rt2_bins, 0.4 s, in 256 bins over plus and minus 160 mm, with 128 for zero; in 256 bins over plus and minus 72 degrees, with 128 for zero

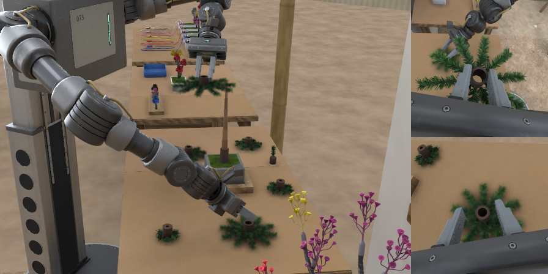R 674 -107 78, 42 61 -67, 82 -57 -1, 51. L 479 41 403, 20 -72 -67, -96 -26 0, 26. Base. Camera 1038 -1239 808, -36 84 -39, 92 40 2

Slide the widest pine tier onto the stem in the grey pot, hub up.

0 128 128 128 128 128 128 138 144 196 138 128 128 128 254 128 128 128
